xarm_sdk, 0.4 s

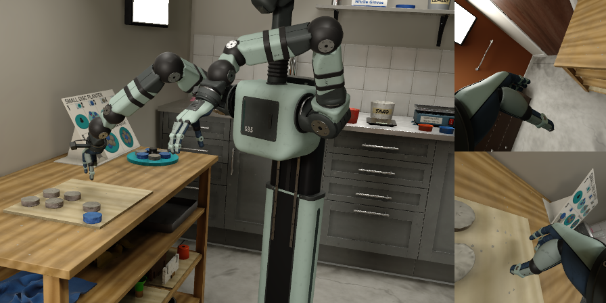R 446 -462 67, -1 -1 -100, -31 -95 1, 44, tips 13 1 105, 12 78 105, 5 37 62, -8 34 55. L 516 85 278, 0 0 -100, -100 0 0, 81, tips 13 10 103, 18 -89 104, 3 -89 105, -11 -90 102. Base. Camera 1334 951 549, -73 -65 -23, -68 73 6
right.set_servo_cartesian([446.4, -461.7, 67.3, 179.5, 0.4, -18.3])
right.set_gripper_position(464)
right.move_thumb(12.9, 0.6, 104.6)
right.move_index(12.4, 77.7, 105.3)
right.move_middle(5.4, 36.8, 62.1)
right.move_ring(-8.2, 33.9, 55.1)
left.set_servo_cartesian([515.8, 85.2, 277.8, 179.9, 0.1, -90.0])
left.set_gripper_position(850)
left.move_thumb(12.6, 10.3, 103.3)
left.move_index(17.8, -89.0, 104.3)
left.move_middle(3.4, -89.5, 105.3)
left.move_ring(-10.6, -90.1, 102.1)
base.move(0.0, 0.0, 0.0)

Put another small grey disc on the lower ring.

right.set_servo_cartesian([519.1, -420.5, 63.6, 179.4, 0.6, -20.8])
right.move_thumb(12.9, 0.7, 104.6)
right.move_index(12.4, 77.9, 105.3)
right.move_middle(5.5, 36.9, 61.9)
right.move_ring(-8.2, 34.3, 54.5)
left.set_servo_cartesian([515.7, 85.1, 277.9, 179.9, 0.1, -90.0])
